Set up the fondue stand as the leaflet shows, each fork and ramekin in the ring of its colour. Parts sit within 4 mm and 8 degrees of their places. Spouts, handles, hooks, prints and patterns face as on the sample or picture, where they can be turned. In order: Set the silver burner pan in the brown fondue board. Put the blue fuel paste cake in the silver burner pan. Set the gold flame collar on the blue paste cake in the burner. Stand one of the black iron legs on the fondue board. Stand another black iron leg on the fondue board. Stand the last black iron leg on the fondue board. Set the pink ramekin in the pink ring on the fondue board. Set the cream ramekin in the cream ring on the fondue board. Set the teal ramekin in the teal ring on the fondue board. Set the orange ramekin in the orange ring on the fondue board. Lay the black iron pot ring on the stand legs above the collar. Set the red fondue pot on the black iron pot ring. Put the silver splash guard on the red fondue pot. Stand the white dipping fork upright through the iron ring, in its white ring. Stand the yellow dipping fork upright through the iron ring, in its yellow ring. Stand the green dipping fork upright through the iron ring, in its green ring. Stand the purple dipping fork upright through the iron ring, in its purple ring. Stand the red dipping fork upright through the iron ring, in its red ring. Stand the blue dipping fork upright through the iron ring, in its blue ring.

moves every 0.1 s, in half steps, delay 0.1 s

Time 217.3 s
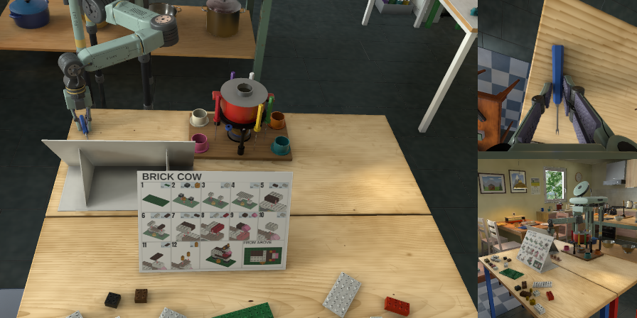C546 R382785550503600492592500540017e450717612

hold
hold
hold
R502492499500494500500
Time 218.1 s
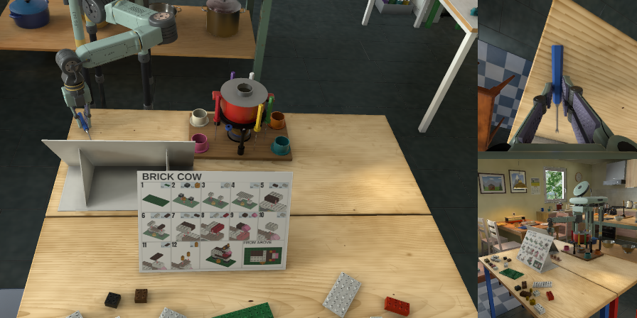C546 R383780550508599493585497552016e449714612

R536438493496430480500
R551438492491422478500
R563438489485414474500
R573446489482414473500
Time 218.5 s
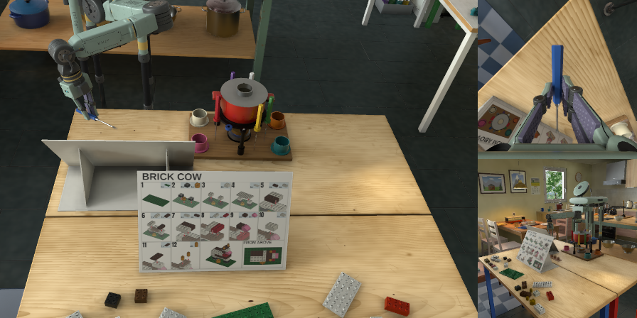C546 R391767549524597497548491587016e445702610

R577452487477414471500e485458506
R581458486472416470500
R581458486467418468500
R581460486465422467500
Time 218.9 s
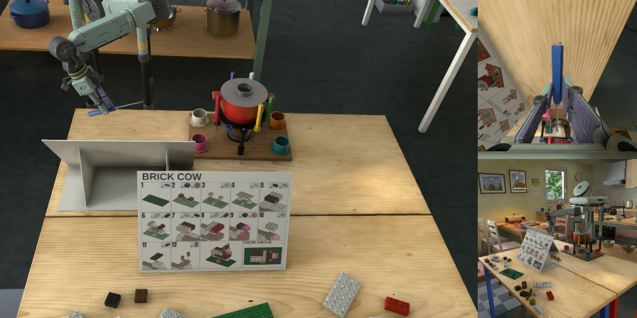C546 R410756546546589502481508598016e440691612

R581460486460424467500
R579460486456428467500
R582458488453430465500
R579460486449434465500
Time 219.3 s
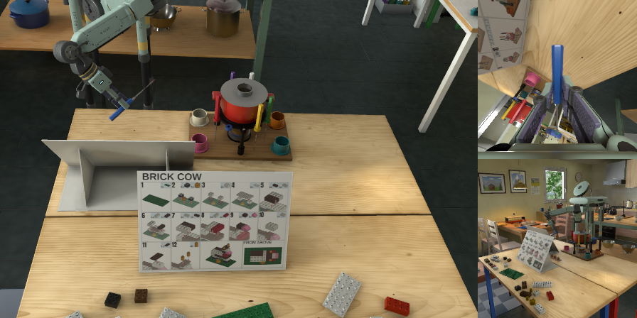C546 R424749543562578506444539573016e438686613

R581460486446436464500
R579460486443440463500
R579460486441444462500
R579458486435446460500
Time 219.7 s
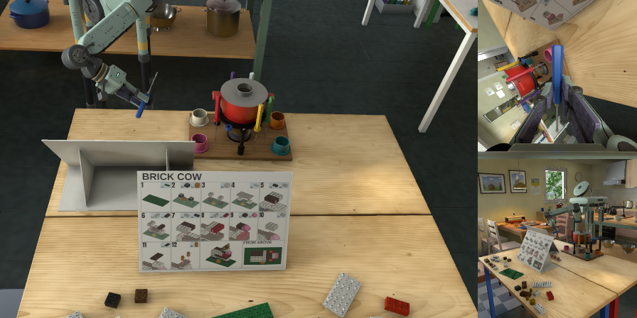C546 R443740540579561510438577515016e435682612

R579458486434450461500
R581458486429454460500
R581460486428458458500
R579460486428464458500
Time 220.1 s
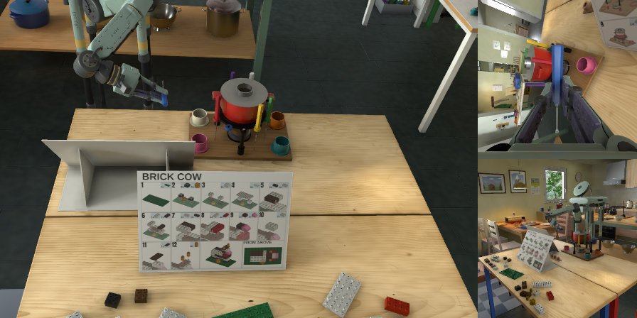C546 R458732538588545513462585463016e434682612

R577460487426468457500
R579458486423472456500
R578460485423476456500
R572464485427482461500
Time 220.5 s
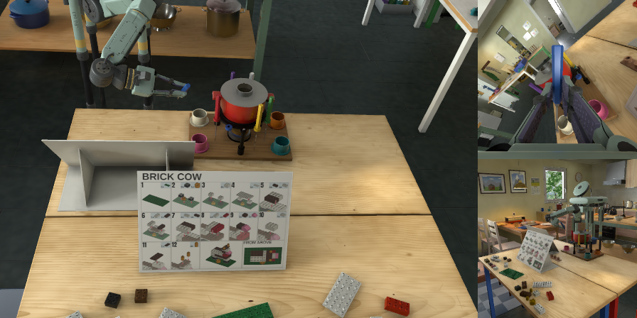C546 R474723535595525516499558419016e435685611

R562468487435488464500
R559470491449494471500
R561470490460496478500
R573470487475498487500
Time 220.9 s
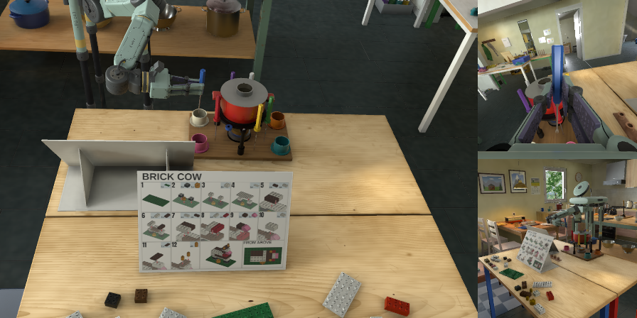C546 R488716532598509517515517403016e437689609

R588470483489500494500
R591488484
R576516485
R554540488
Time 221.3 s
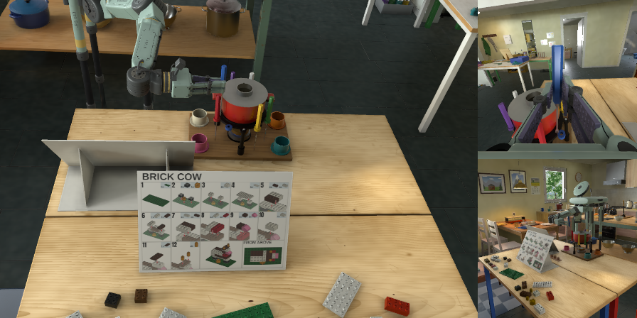C546 R505712529598507518517508402016e438693608

R526550494
R506540498
R500520500
hold
